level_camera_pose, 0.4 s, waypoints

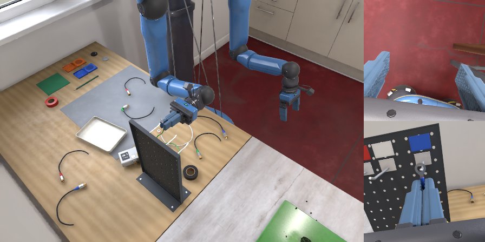R -80 714 598, -66 -11 -74, -74 -1 67, 5. L 486 971 871, 17 95 -26, -74 -5 -67, 94. Base. Camera 1700, -2 76 65, 100 3 0
R480678400434489426426499567005 L621743468517595474426495433094 B500500500

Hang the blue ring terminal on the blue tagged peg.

R474681393434489426426499567000
